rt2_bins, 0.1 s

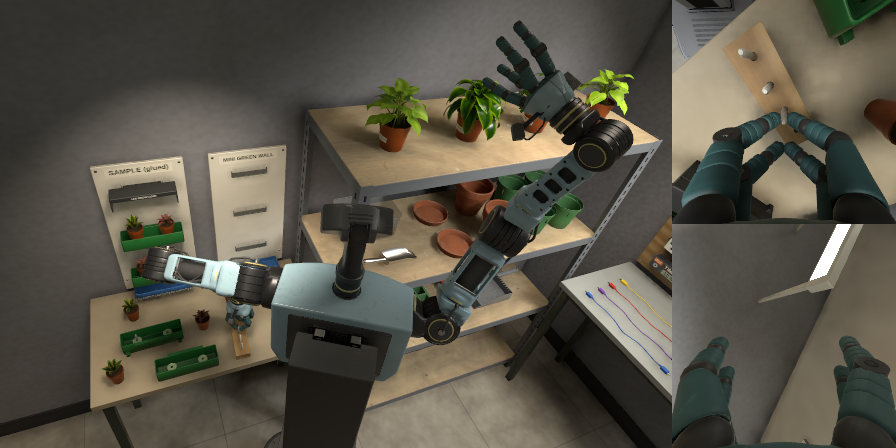R 168 -193 1157, 53 78 33, -65 13 75, 112, tips 19 -66 131, 19 66 131, -19 66 131, -19 -66 131. L 286 353 60, 0 0 -100, 3 100 0, 4, tips 19 10 132, 19 -11 132, -19 -7 131, -19 8 131. Base. Camera -650 2 1421, 75 5 -66, 16 -98 11

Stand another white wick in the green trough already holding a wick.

0 128 128 128 128 128 128 0 128 128 128 128 128 128 128 128 128 128 128 128 128 128 128 128 128 128 255 128 124 127 128 134 127 128 129 127 128 128 127 128 128 128
